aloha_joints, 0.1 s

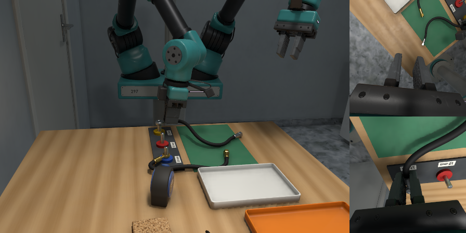R joints -24 54 99 -38 45 -45, 640 -20 50, 3 -13 -99, 99 17 1, 11. L joints -3 30 89 -4 44 -41, 694 279 257, 30 -29 -91, -69 -72 0, 24. Camera 1470 -59 387, -93 6 -37, 5 100 2
[-0.048, 0.518, 1.550, -0.075, 0.770, -0.722, 0.26, -0.417, 0.938, 1.720, -0.664, 0.782, -0.779, 0.12]

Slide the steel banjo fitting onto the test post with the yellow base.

[-0.048, 0.518, 1.550, -0.075, 0.770, -0.722, 0.26, -0.409, 0.954, 1.719, -0.663, 0.767, -0.781, 0.00]
